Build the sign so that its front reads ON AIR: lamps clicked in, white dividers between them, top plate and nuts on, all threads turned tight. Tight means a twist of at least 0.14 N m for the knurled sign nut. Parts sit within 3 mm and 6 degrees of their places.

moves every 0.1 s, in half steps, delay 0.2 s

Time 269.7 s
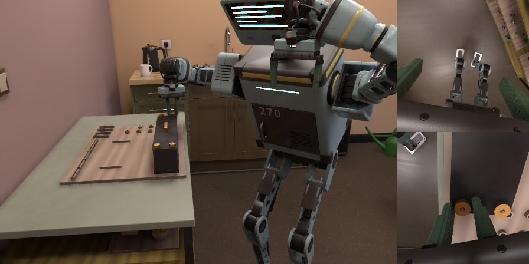C520 R467607605501600499418500442027e493577674 L566550474500600500421500561110e630531449

R500500500500388500500e500504502
R500500500500396500500
R500500500500434500500
R500498500500476500500
hold
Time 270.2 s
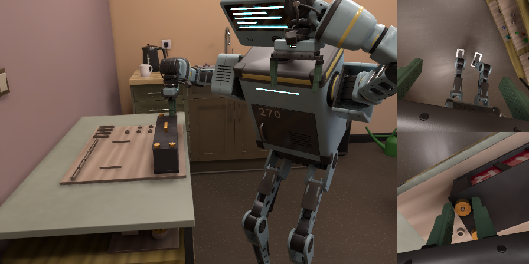C520 R467607605500600500494500400027e493578673 L566550474500600500421500561110e630532449

R500500500500500500473
hold
hold
hold
hold
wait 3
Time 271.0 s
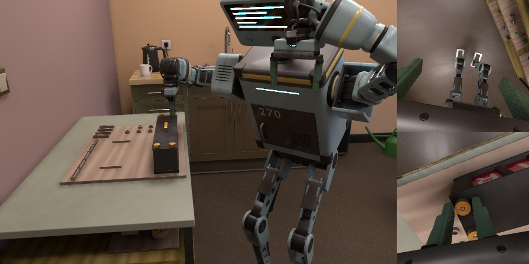C520 R467607605500600500496500400021e493578673 L566550474500600500421500561110e630532449

R500500500500508500500
R500500500500548500500
R500500500500588500500e503492505
R500500500500608500500
R500500500500610500500
